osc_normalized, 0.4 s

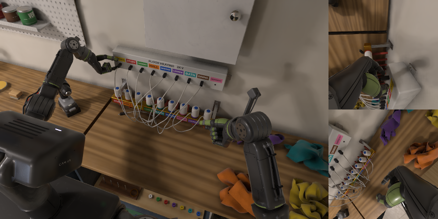R 436 -281 309, 26 87 -43, 38 -50 -78, 16, tips 15 25 124, 15 69 125, 6 43 74, -10 40 66, -22 39 59. L 726 227 257, 62 -77 -14, 11 -10 99, 14, tips 12 -27 123, 15 -70 126, 7 -43 66, -10 -40 59, -22 -40 54. Base. Camera -60 -299 875, 66 22 -72, 33 -94 1

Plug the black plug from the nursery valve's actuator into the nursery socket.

[-0.001, 0.007, 0.002, 0.000, 0.000, 0.000, 0.67, 0.000, 0.000, 0.000, 0.000, 0.000, 0.000, 0.000, 0.000, 0.000, 0.000, 0.000, 0.000, 0.000, 0.000, 0.000, -0.479, 0.146, 0.056, 0.200, -0.141, -0.152, 0.67, 0.014, -0.001, 0.005, 0.000, 0.000, 0.000, -0.006, 0.006, 0.027, 0.002, 0.002, 0.006, 0.002, 0.004, 0.022, 0.000, 0.000, 0.002]
